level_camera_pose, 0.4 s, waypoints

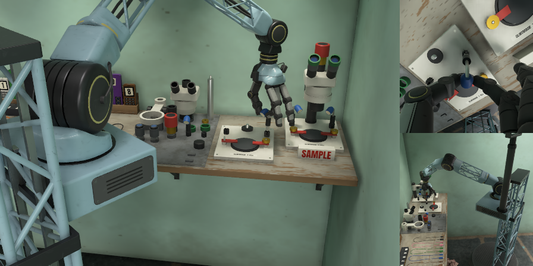R 221 596 1442, -3 100 -2, 65 0 -76, 18, tips 0 -22 175, 30 95 176, 0 20 177, -30 95 176. Base. Camera 717, 0 43 90, 100 1 0
R555649611497600498565500424018t500500500i500500500m500500500r500500500 B500500500

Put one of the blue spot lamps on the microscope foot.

R554649611499600497565499424003t500510496m500483494r500499500
